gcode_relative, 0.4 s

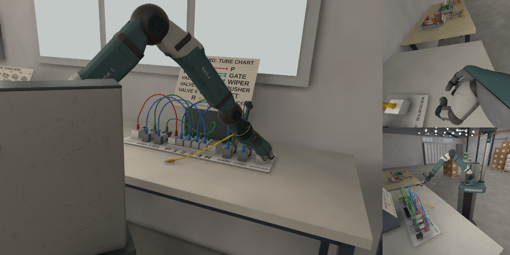R 123 -647 120, 62 -47 -63, -78 -47 -42, 9, tips 18 30 107, 18 64 108, 7 43 74. Base. Camera -678 -26 502, 88 -38 -29, -39 -92 4

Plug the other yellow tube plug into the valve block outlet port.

G91 G1 X51.1 Y57.7 Z-26.6 A17.7 B-3.3 C-4.9 S9.2
